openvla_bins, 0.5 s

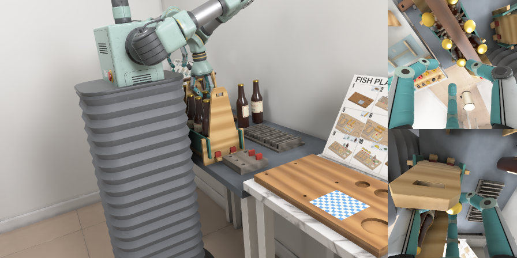R 50 -154 1399, 17 91 37, 98 -19 4, 22, tips 0 -18 145, 16 10 146, -17 10 147. L -68 -331 1637, 13 95 29, 48 20 -86, 57, tips 0 36 147, 32 -19 147, -32 -18 147. Base. Camera 538, -11 -94 -31

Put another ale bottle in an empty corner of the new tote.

128 122 126 128 128 128 64 128 115 132 143 135 132 114 136 132 215 151 108 124 81 115 86 128 127 128 126 129 128 129 129 128 128 128 128
